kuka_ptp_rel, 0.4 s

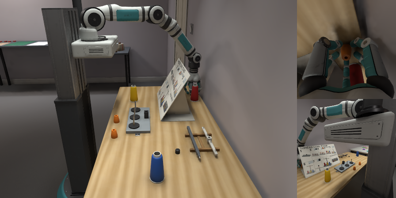R joints -21 81 57 0 41 98, 672 232 22, 0 0 -100, 21 -98 0, 43, tips 0 -30 146, 28 -9 147, 17 24 147, -17 24 147, -28 -9 147. Torso joints 850. Base. Camera 320 -1226 589, 2 92 -39, 100 -3 -2

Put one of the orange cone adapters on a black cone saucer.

GRIP(28.1)
SET_thumb({thumb_x 0.0, thumb_y 6.8, thumb_z 0.0})
SET_index({index_x -6.3, index_y 2.6, index_z 0.1})
SET_middle({middle_x -3.8, middle_y -4.9, middle_z 0.1})
SET_ring({ring_x 3.8, ring_y -5.9, ring_z 0.1})
SET_little({little_x 7.1, little_y 2.0, little_z 0.1})
